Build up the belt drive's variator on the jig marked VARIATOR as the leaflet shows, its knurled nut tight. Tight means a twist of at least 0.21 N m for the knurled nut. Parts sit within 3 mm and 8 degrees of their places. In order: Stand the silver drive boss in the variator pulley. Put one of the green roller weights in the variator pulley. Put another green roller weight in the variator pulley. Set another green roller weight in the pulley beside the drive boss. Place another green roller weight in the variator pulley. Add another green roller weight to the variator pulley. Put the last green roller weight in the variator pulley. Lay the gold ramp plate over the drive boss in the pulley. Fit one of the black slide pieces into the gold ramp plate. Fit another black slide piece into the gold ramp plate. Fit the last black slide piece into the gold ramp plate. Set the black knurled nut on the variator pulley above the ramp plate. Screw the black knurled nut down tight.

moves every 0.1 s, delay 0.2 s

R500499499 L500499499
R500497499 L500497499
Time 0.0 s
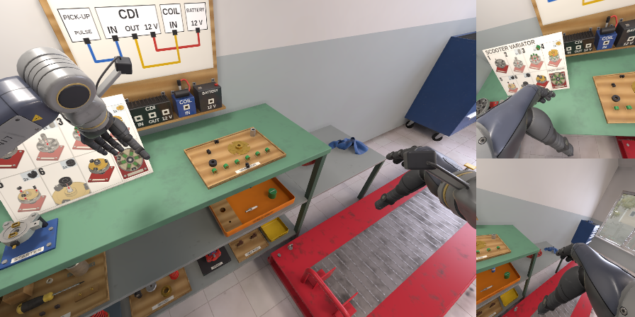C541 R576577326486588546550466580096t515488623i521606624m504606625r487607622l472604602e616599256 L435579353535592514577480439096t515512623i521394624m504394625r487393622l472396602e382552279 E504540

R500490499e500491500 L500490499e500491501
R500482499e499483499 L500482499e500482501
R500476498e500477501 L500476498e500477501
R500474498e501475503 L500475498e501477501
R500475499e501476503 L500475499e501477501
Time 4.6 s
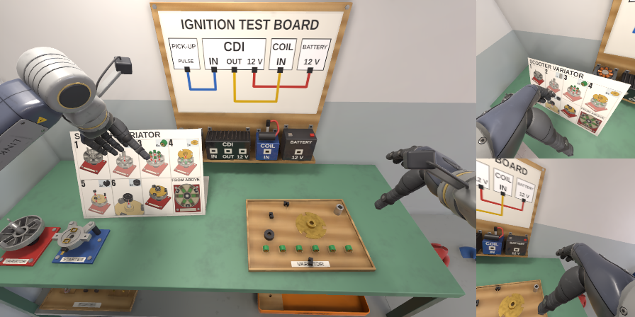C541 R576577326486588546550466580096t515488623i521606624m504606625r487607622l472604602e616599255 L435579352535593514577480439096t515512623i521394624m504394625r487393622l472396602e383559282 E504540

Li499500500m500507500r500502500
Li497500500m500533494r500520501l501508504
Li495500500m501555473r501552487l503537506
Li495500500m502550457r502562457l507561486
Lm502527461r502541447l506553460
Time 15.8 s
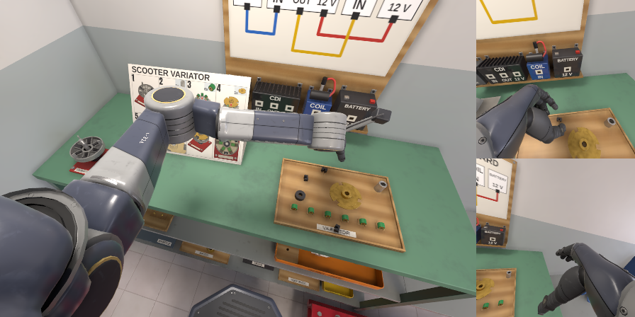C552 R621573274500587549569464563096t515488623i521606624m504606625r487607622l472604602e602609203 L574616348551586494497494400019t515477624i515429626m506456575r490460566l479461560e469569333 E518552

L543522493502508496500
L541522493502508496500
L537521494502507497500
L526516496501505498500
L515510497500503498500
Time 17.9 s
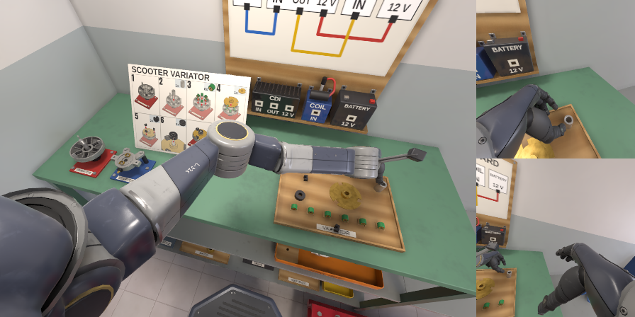C552 R621573274500587549569464563096t515488623i521606624m504606625r487607622l472604602e602609203 L607634342555582485475500403019t515477624i515429626m506456575r490460566l479461560e494578319 E518552

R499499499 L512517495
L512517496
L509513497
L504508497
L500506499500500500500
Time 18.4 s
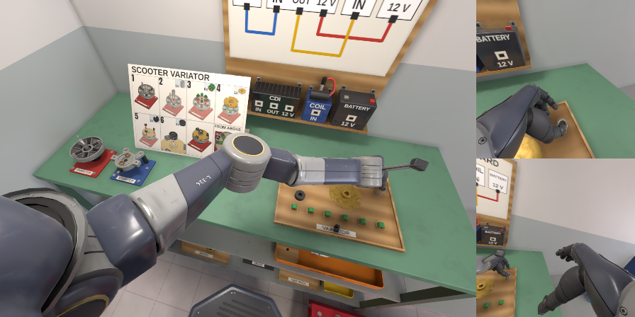C552 R621572274500587549569464563096t515488623i521606624m504606625r487607622l472604602e602609203 L613642340555582485474500403020t516477624i515429626m506456575r490460566l479461560e501581313 E518552

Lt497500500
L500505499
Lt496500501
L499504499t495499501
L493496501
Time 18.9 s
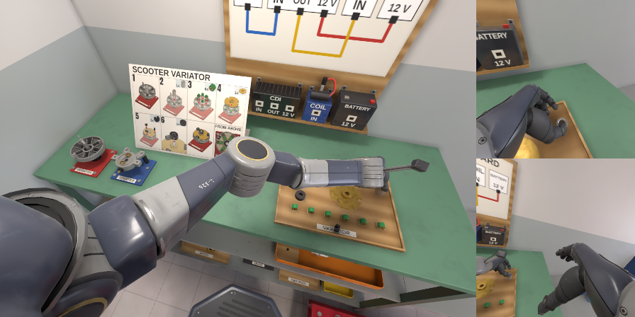C552 R621572274500587549569464563096t515488623i521606624m504606625r487607622l472604602e603609203 L615642341556582484474499403020t518478624i515429626m506456575r490460566l479461560e504582311 E518552

L486486503t495500500
L480474505t496500500
L477467505t498499499
L479471504t501500500
L485479503t503500500
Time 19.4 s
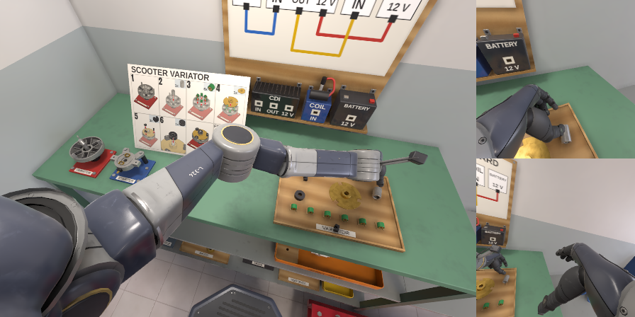C552 R621573274500587549569464563096t515488623i521606624m504606625r487607622l472604602e602609203 L608635342556582485474500403020t512477625i515429626m506456575r490460566l479461560e496579317 E518552

L492489501
hold
hold
R498499499
L498498500
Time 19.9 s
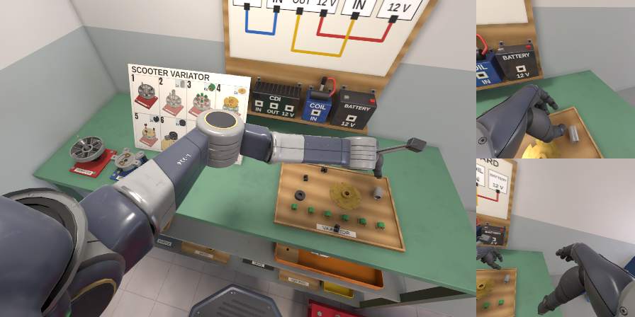C552 R621572274500587549569464563096t515488623i521606624m504606625r487607622l472604602e602609203 L603628343555582485474500403020t515477625i515429626m506456575r490460566l479461560e490575323 E518552

hold
L498500497
L499501494
L499505490
L498510486
L499512486
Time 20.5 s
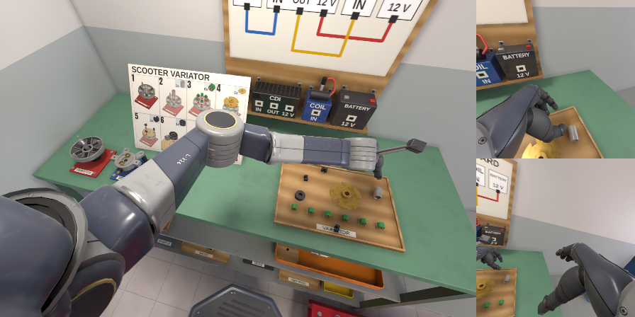C552 R621572274500587549569464563096t515488623i521606624m504606625r487607622l472604602e602609202 L603628342555582485474500403020t515477625i515429626m506456575r490460566l479461560e490575323 E518552

L500510491
L500505495
L499501498
hold
hold
